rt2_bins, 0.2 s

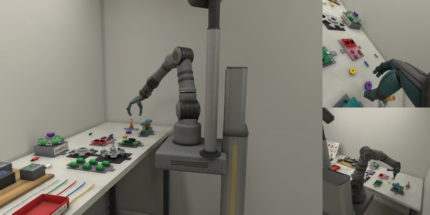R 407 -228 137, 0 0 -100, 100 10 0, 46, tips 13 10 105, 20 69 106, 6 69 105. Base. Camera -125 1271 436, 24 -96 -16, -97 -24 0

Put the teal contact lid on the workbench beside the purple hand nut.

0 109 106 126 128 128 113 110 128 128 128 128 128 128 128 128 128 128 128 128
